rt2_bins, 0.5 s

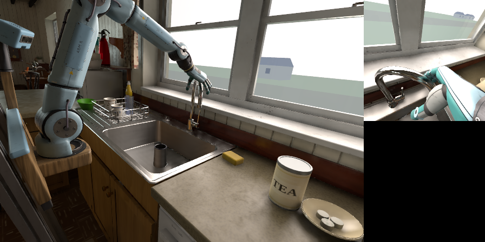R 863 -97 472, 31 33 -89, 73 -68 0, 91, tips 15 -6 124, 21 100 125, 4 100 125, -13 100 121, -28 100 105. Camera 110 -787 616, 65 69 -31, 74 -67 7

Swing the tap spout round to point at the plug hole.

0 106 142 127 128 128 131 13 128 128 128 128 128 128 128 128 128 128 128 128 128 128 128
